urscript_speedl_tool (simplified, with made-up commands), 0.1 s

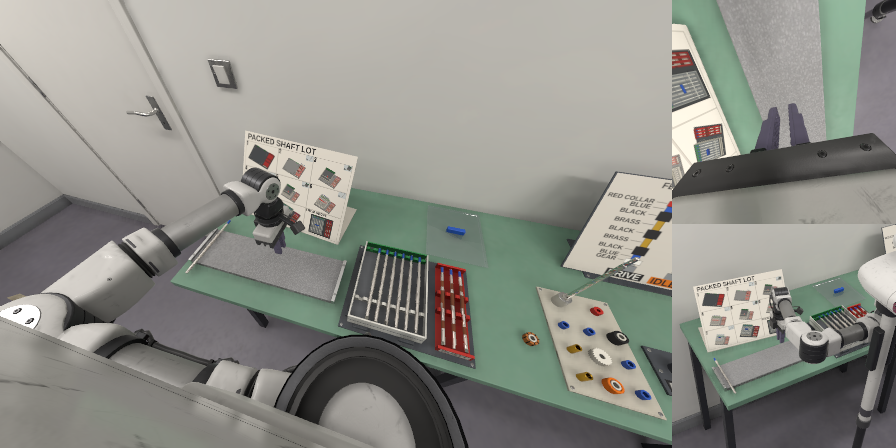R -163 533 381, 0 100 -1, -28 -1 -96, 14. Base. Head 16 49. Camera 1439, 0 75 66, 100 0 0

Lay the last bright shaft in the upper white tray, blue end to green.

speedl(in_tool([-0.203, -0.036, 0.007, 0.01, -0.02, -1.44]), a=5)
rq_move(222)
set_base([0.000, 0.000, 0.00])
set_head([0.00, 0.00])
